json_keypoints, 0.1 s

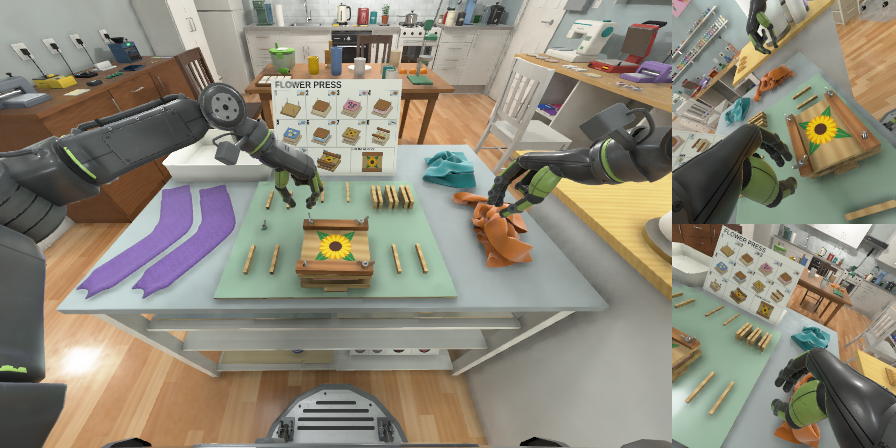R 417 -312 981, -1 26 -97, 100 1 0, 16, tips 15 31 124, 24 62 126, 6 62 125, -10 40 66, -22 39 59. L 485 77 932, 0 1 -100, -13 99 1, 21, tips 15 -29 124, 24 -65 125, 6 -65 126, -10 -40 66, -22 -39 60. Base. Head 0 46. Camera 102 -2 1257, 70 0 -72, 0 -100 0
{"right": {"points": [417.8, -342.8, 1097.1, 399.3, -311.9, 981.2, 435.1, -311.6, 981.1], "thumb": [15.2, 31.4, 124.3], "index": [23.6, 62.1, 125.6], "middle": [6.1, 62.3, 125.3], "ring": [-9.7, 40.4, 66.3], "little": [-21.6, 39.3, 59.2]}, "left": {"points": [485.5, 76.0, 1052.2, 482.6, 97.4, 932.4, 488.0, 56.4, 932.0], "thumb": [14.5, -28.7, 124.2], "index": [23.6, -65.1, 125.0], "middle": [6.0, -65.0, 125.5], "ring": [-9.8, -40.3, 65.8], "little": [-21.6, -38.6, 59.6]}, "base": [0.0, 0.0, 0.000], "head": [-0.001, 0.801]}

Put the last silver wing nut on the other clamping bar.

{"right": {"points": [418.1, -342.1, 1097.1, 399.5, -311.3, 981.2, 435.3, -311.0, 981.1], "thumb": [15.7, 31.9, 124.4], "index": [23.9, 62.7, 125.0], "middle": [6.3, 62.5, 125.7], "ring": [-9.7, 40.4, 66.6], "little": [-21.4, 39.3, 59.2]}, "left": {"points": [499.8, 127.1, 1052.7, 498.2, 148.1, 932.8, 501.0, 106.3, 932.7], "thumb": [14.1, -28.8, 124.2], "index": [23.7, -64.9, 125.0], "middle": [6.0, -65.2, 125.5], "ring": [-9.9, -40.3, 65.4], "little": [-21.4, -38.6, 59.7]}, "base": [-0.2, -0.1, 0.000], "head": [0.000, 0.801]}
